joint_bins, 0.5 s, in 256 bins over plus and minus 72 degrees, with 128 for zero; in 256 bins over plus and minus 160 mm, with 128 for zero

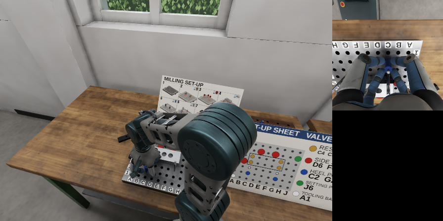R joints -47 -11 -3 136 0 47 14, 305 342 919, 0 0 -100, 70 71 0, 28, tips 0 -24 157, 24 0 158, 0 24 157, -23 0 157. Torso joints 575. Base. Head 14 43. Camera 20 184 1553, 71 18 -68, 25 -97 0

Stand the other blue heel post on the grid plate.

128 128 116 116 128 152 128 45 128 128 128 128 128 128 128 128 128 128 128 128 128 128 128 128 128 128
